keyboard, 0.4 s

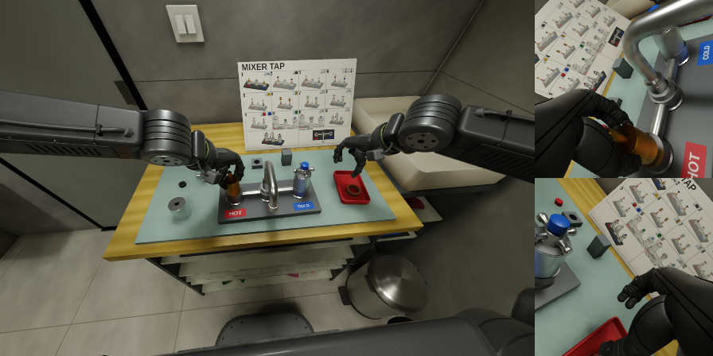R 210 332 341, 0 100 0, -39 0 92, 49, tips 12 8 105, 20 70 106, 6 70 105, -8 34 56, -18 33 50. L -91 342 296, -1 100 -2, -55 -2 -83, 27, tips 11 -19 104, 20 -59 105, 5 -59 106, -8 -34 51, -18 -33 46. Base. Head -6 48. Camera 445, 0 74 67, 100 0 0

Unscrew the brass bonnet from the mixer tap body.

R> x1 L> a1 r2 q21 x15 thumb 1 1 1 ring 0 0 -3 little 0 0 -1
